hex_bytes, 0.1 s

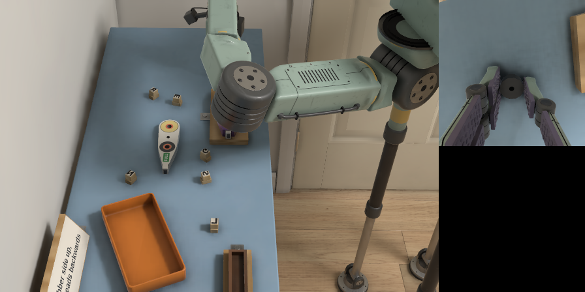R 8 894 1208, 1 100 0, -27 0 -96, 26. Camera 914, 0 69 73, 100 0 0

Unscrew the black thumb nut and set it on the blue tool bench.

8008007F8800800800727
